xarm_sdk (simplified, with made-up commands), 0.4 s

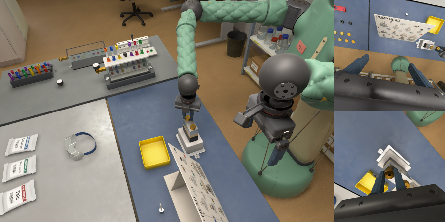R 770 55 980, 0 0 -100, -84 54 0, 25. L 729 503 1352, 0 0 -100, 0 -100 0, 110. Camera 1017 800 1863, -13 -67 -73, -96 26 -6
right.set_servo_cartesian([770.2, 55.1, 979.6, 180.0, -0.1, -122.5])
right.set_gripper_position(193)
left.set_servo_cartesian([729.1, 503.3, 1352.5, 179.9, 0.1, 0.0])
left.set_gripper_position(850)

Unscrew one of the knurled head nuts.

right.set_servo_cartesian([770.1, 55.4, 980.1, 180.0, -0.2, -123.0])
right.set_gripper_position(278)
left.set_servo_cartesian([728.8, 502.9, 1352.7, 180.0, 0.1, 0.1])
